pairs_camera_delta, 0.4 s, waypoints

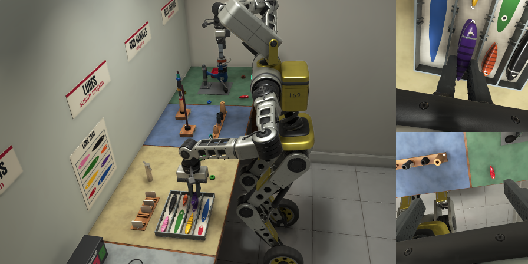R 124 -412 1928, 10 84 54, 15 -55 82, 110. L -11 237 1463, 10 84 53, -97 -3 22, 16. Base. Camera 1033, -10 -84 -54

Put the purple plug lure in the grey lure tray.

R: position x=+0 y=+0 z=+0 | L: position x=+0 y=+4 z=+4 rotation rx=+0.4 ry=-0.7 rz=+0.2 grip=-6 | base forward=+0 left=+0 turn_left=+0.0
